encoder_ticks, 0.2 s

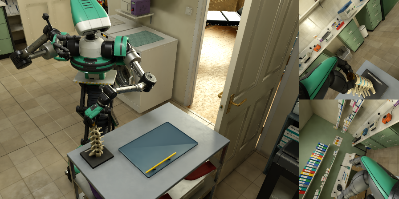R joints 92 32 -50 106 -128 57 -37, 511 46 701, 27 96 10, 94 -24 -24, 96, tips 15 -12 123, 21 106 124, 4 106 125, -13 107 122, -28 104 102. L joints 62 39 -52 90 80 -73 -23, 534 110 247, -1 1 -100, -46 89 1, 19, tips 16 -28 124, 24 -62 125, 6 -61 125, -10 -42 56, -22 -41 51. Torso joints 343. Base. Camera 1652 446 1190, -83 -2 -56, -6 100 5
3094,2412,1483,3260,591,2691,1622,96,15,-12,123,21,106,124,4,106,125,-13,107,122,-28,104,102,2754,2496,1457,3074,2962,1218,1787,19,16,-28,124,24,-62,125,6,-61,125,-10,-42,56,-22,-41,51,343,0,0,2048

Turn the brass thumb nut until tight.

3094,2413,1483,3259,592,2690,1620,96,15,-12,123,21,106,124,4,106,125,-13,107,122,-28,104,102,2801,2412,1459,2898,3104,1083,1421,4,16,-42,120,23,-55,123,6,-56,123,-11,-43,55,-21,-41,51,343,0,0,2048
